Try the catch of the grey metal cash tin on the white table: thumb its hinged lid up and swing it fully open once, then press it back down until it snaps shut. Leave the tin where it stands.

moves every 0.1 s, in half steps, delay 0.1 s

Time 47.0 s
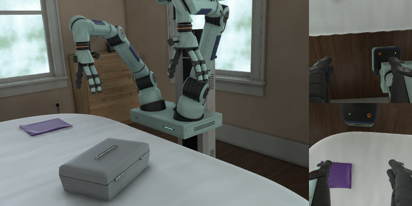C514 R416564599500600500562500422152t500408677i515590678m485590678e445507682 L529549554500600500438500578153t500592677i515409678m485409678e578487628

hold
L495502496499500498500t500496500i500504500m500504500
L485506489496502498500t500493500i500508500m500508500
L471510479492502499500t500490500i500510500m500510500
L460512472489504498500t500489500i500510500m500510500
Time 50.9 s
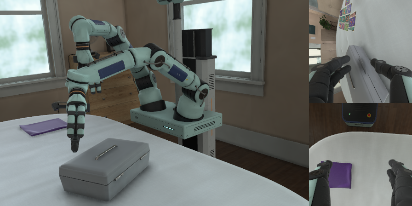C514 R416564599500600500562500422152t500408677i515590678m485590678e445507682 L429585480510557419475580554056t500540677i515462678m485462678e497530583

L529528458
L531524461
L530520469
L525514480
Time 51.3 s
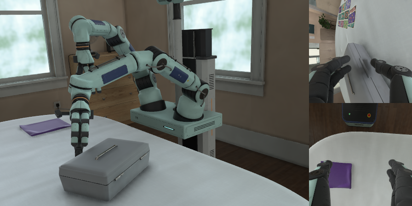C514 R416564599500600500562500422152t500408677i515590678m485590678e445507682 L435590472510557419475580554056t500540677i515462678m485462678e499534579

L521504488
L517496493
L511494495
L505490497
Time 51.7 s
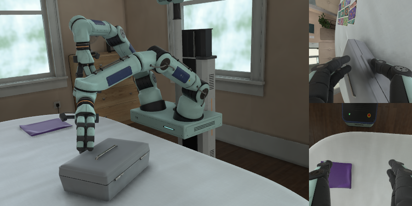C514 R416564599500600500562500422152t500408677i515590678m485590678e445507682 L439592468510557419475580554056t500540677i515462678m485462678e502533577

L503484498501500504500
L504478499501500509500
L507476500501500512500t500498500
L510470498500502514500t500496500
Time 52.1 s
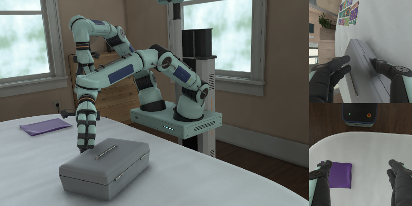C514 R416564599500600500562500422152t500408677i515590678m485590678e445507682 L440589468508558419472579554059t500543677i515462678m485462678e504531577

L517464496502502516500t500494499
L523458494504500519500
L529454492504500524500t500494499
L532446490504500529500t500497500i500501500m500501500e571466494
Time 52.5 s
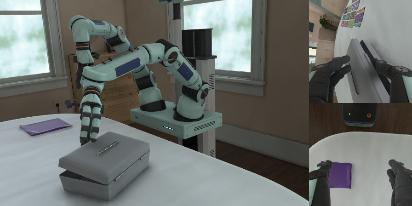C514 R416564599500600500562500422152t500408677i515590678m485590678e445507682 L442583467500560420463574556058t500542677i515462678m485462678e511526577

L540440487506500533500t500495499i500504499m500504499e579466494
L545440483507500537500t500491499i500507499m500507499
L549440483507498537500t500483496i500513497m500513497
L553444482508496536500t500482495i500513497m500513497
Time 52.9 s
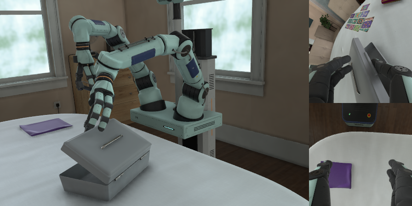C514 R416564599500600500562500422152t500408677i515590678m485590678e445507682 L449571465486561422446561558052t500539676i515465678m485465678e526518576

L557450480508494536500t500488496i500508498m500508498
L558456479508494536500t500507502i500494502m500494502
L563462478510494535500t500512504i500491503m500491503
L564468477511492536500t500512505i500493503
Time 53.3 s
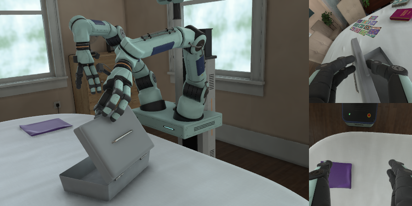C514 R416564599500600500562500422152t500408677i515590678m485590678e445507682 L461560460474561425430542558029t500526673i515475676m485474676e541514576

L568476472511492536500t500507503i500497501m500497501
L570484470511492534500t500502500i500501500m500501500
L571496469513492532500t500493498i500504499m500504499
L571506469515492531500t500486496i500508498m500508498
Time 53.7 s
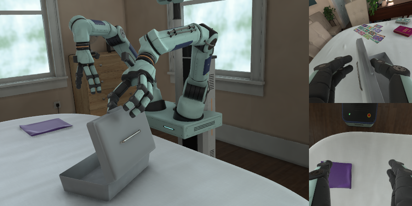C514 R416564599500600500562500422152t500408677i515590678m485590678e445507682 L475555454463559428419518556050t500539678i515468678m485467678e553513575

L564514472514492527500t500478493i500514496m500514496
L553516478512492524500t500479493i500515496m500516496e543526484
L536514485510494518500t500504502i500497501m500497501
L527510490506498513500t500512505i500491503m500493503
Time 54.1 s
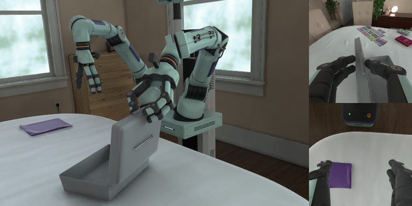C514 R416564599500600500562500422152t500408677i515590678m485590678e445507682 L488557448456558432414495551019t500520672i515480675m485476676e563518572

L514504495503500508500t500515505m500493502
L509504496502498503500t500506502m500497501
Lt500501500
Lm500501500
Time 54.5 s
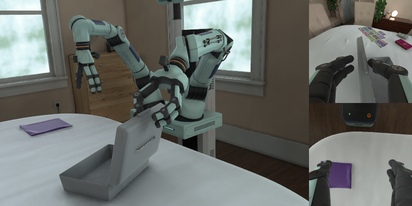C514 R416564599500600500562500422152t500408677i515590678m485590678e445507682 L492559446453558433414488549040t500533677i515472678m485470678e567520571

hold
Lt500499500
L498498501
L492496503498502497500
L486492508495502493500t500501500i500498500m500499500
L476490512493504490500
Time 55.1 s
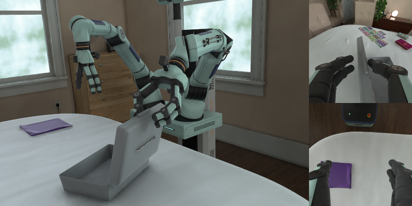C514 R416564599500600500562500422152t500408677i515590678m485590678e445507682 L491559447454558433414489549038t500531677i515472678m485471678e566520571

L470488514494504487500m500498500
L460488516493504483500t500501500i500498500
L449488521489506478500t500501500m500499500
L439488528487508475500t500502500i500498501
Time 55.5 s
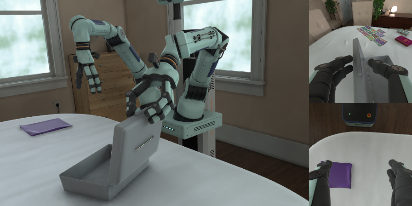C514 R416564599500600500562500422152t500408677i515590678m485590678e445507682 L485556449457558431415499552041t500532677i515470678m485468678e561517573

L433494530486510470500
L430504530487510468500i500498500m500499499
L432514528487508468500t500501500
L435522526490508468500t500502500i500498500
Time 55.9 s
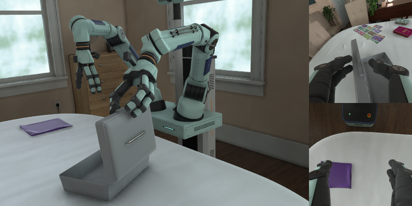C514 R416564599500600500562500422152t500408677i515590678m485590678e445507682 L472555455464560428421522557045t500534677i515467679m485467678e551513576

L437528525491508467500m500499500e446508496
L440534523491506467500t500503500i500498500m500498501
L445542522491506467500t500502500
L449546519493504466500t500503500i500497500m500497501
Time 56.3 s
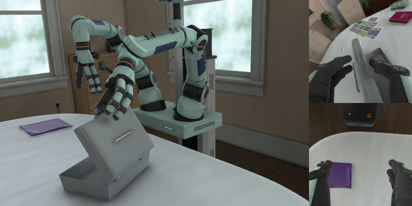C514 R416564599500600500562500422152t500408677i515590678m485590678e445507682 L459561461474561425433544559049t500537677i515466678m485465678e539514576

L454550518493504466500t500501500i500498500m500499500
L453552516493504466500t500502500i500497500m500498500
L454552518493502466500
L457548516494500467500t500501499
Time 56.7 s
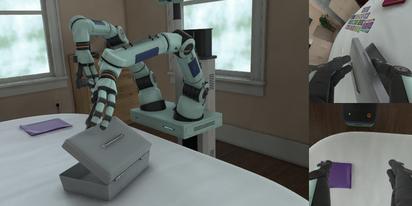C514 R416564599500600500562500422152t500408677i515590678m485590678e445507682 L448572465487562422449563558055t500540677i515463678m485463678e525519576

L463542514495500472500
L474536511496500476500t500498499
L481532508498498480500
L486530505498498484500
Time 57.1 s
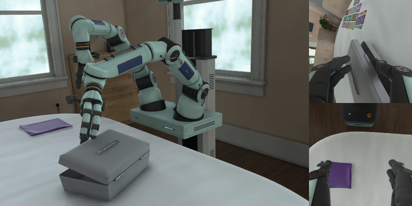C514 R416564599500600500562500422152t500408677i515590678m485590678e445507682 L441582468500560420464575556058t500543677i515462678m485462678e511525577

L490526502498498487500t500496500
L496522501498498490500
L496518501498500490500t500495500
L498516501499500491500t500495499
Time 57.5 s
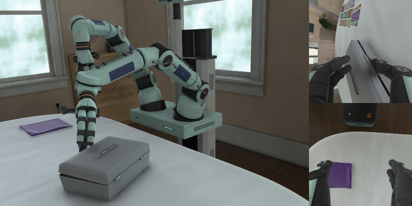C514 R416564599500600500562500422152t500408677i515590678m485590678e445507682 L439588469507558419471579554058t500542677i515462678m485462678e504531577

L498516501498498494500
L500520500t500496499
L500524500
L500522500t500501501
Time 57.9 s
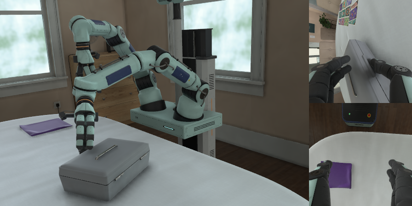C514 R416564599500600500562500422152t500408677i515590678m485590678e445507682 L439591469510557418474581553053t500538676i515462678m485462678e501533578

L498520501t500503501
L498512501
L500508500
hold
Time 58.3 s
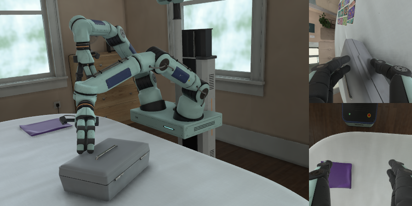C514 R416564599500600500562500422152t500408677i515590678m485590678e445507682 L438595469510556418474581553056t500539677i515462678m485459678e500534577

Lm500504499
L500504500
L493496507m500505499
L485486518t500502500i500498500m500503500
L477468531t500506500i500494500m500499500e498486511
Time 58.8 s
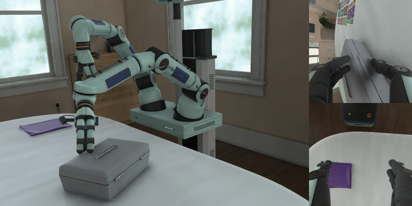C514 R416564599500600500562500422152t500408677i515590678m485590678e445507682 L438594470510557418474581553056t500540677i515462678m485460678e500534578

L474452540t500502500i500498500m500499500
L470440548t500504500i500496500m500495500
L464432553t500506500i500494500m500493500
L465426551t500509500i500491500m500490500
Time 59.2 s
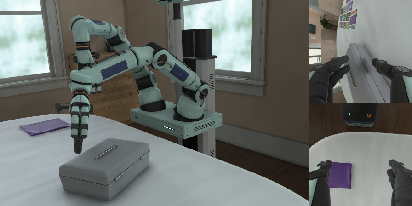C514 R416564599500600500562500422152t500408677i515590678m485590678e445507682 L432584479510557418474581553063t500544677i515458678m485459678e499529582

L469428549502500499500t500511500i500489500m500489500
L471434545t500511500i500488500m500488500
L474442540t500512500i500488500m500488500
L482456530t500512500i500488500m500488500
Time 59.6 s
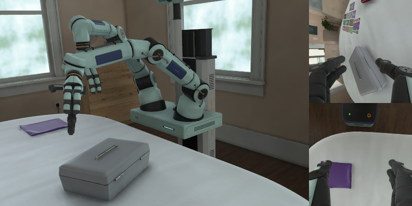C514 R416564599500600500562500422152t500408677i515590678m485590678e445507682 L425569489510557419475580554089t500556677i515445678m485446678e496524589

L488468518t500512500i500488500m500488500
L494484509t500511500i500488500m500488500
Lt500511500i500488500m500488500
Lt500513500i500489500m500488500
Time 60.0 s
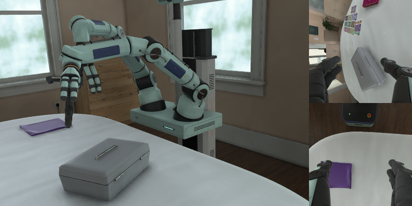C514 R416564599500600500562500422152t500408677i515590678m485590678e445507682 L423563493510557419475580554117t500570677i515431679m485431678e494523592

Lt500511500i500489500m500489500
Lt500512500i500489500m500489500
Lt500510500i500489500m500489500
Lt500505501i500491500m500491500
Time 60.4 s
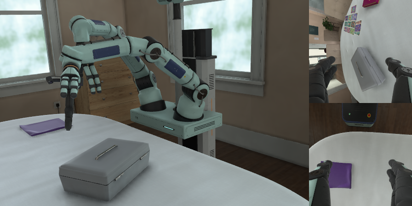C514 R416564599500600500562500422152t500408677i515590678m485590678e445507682 L423563493510557419475581554147t500585677i515416679m485416678e494523592

Lt500505500
Li500498500
hold
hold
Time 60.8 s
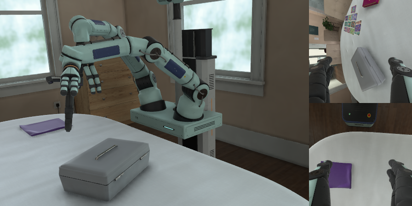C514 R416564599500600500562500422152t500408677i515590678m485590678e445507682 L423563493510557419475581554153t500592677i515409678m485409678e494523592

hold
hold
hold
hold
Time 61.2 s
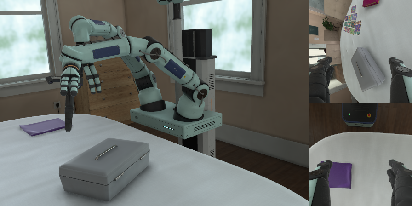C514 R416564599500600500562500422152t500408677i515590678m485590678e445507682 L423563493510557419475581554153t500592677i515409678m485409678e494523592

hold
hold
hold
hold
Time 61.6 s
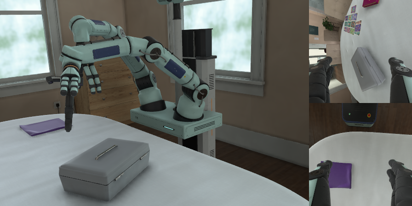C514 R416564599500600500562500422152t500408677i515590678m485590678e445507682 L423563493510557419475581554153t500592677i515409678m485409678e494523592

done
